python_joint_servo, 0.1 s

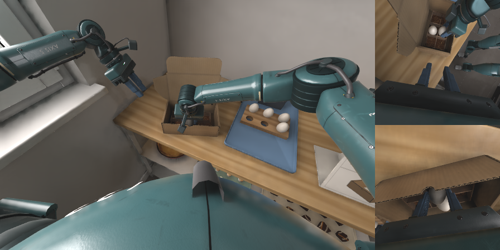R joints 90 2 -114 79 -107 63 -96, 519 41 888, 34 0 -94, -2 100 0, 40. L joints 88 53 -85 84 -68 78 -59, 524 231 1038, 2 -47 -88, -100 -4 0, 30. Torso joints 433. Base. Head 6 50. Camera 106 8 1357, 64 7 -77, 10 -99 0
right.servo_j([1.572, 0.040, -1.987, 1.380, -1.869, 1.099, -1.673])
right.gripper.move(0.040)
left.servo_j([1.542, 0.926, -1.484, 1.469, -1.187, 1.366, -1.022])
left.gripper.move(0.030)
torso.move(0.433)
base.move(0.000, 0.000, 0.000)
head.move(0.103, 0.874)

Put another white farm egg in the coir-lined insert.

right.servo_j([1.565, 0.040, -1.992, 1.377, -1.876, 1.092, -1.672])
right.gripper.move(0.039)
left.servo_j([1.541, 0.925, -1.484, 1.467, -1.187, 1.366, -1.024])
